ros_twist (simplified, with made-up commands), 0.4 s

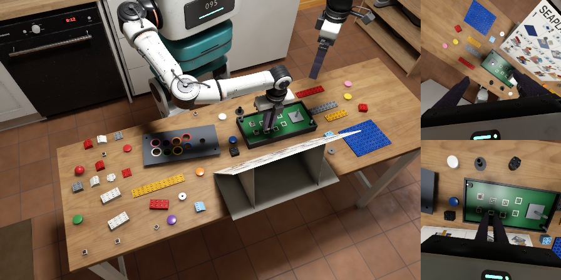R 464 42 70, 0 0 -100, 30 95 0, 13. L 481 199 323, 0 0 -100, 50 -87 0, 128. Base. Camera 928 -543 1046, -46 31 -83, 57 82 -1

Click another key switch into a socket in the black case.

right_twist: {linear: {x: -0.003, y: 0.002, z: -0.014}, angular: {x: -0.01, y: 0.00, z: 0.00}}
right_gripper: {position: 0.000}
left_twist: {linear: {x: 0.000, y: 0.000, z: 0.000}, angular: {x: 0.00, y: 0.00, z: 0.00}}
left_gripper: {position: 0.128}
cmd_vel: {linear: {x: 0.000, y: 0.000}, angular: {z: 0.000}}
